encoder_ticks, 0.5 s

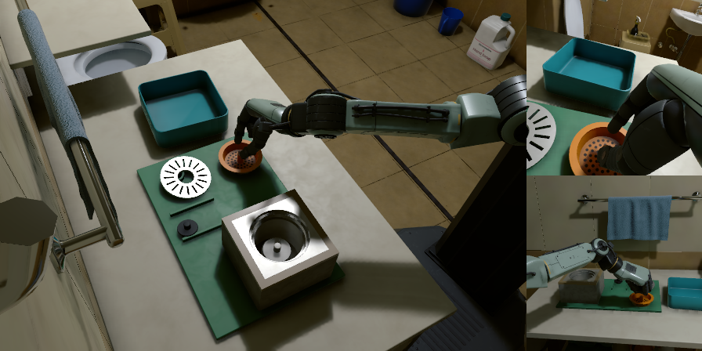R joints 39 11 78 -37 -58 89, 496 -448 68, 36 -19 -91, -32 -94 7, 9, tips 19 36 149, 21 76 150, 8 52 89, -13 49 80. Torso joints 760. Camera 925 119 856, -41 -47 -78, -80 60 6
2486,2172,2941,1632,1390,3056,9,19,36,149,21,76,150,8,52,89,-13,49,80,760

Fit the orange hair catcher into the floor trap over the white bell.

2490,2177,2880,1609,1441,3097,10,19,36,149,21,78,150,8,52,89,-13,48,79,760
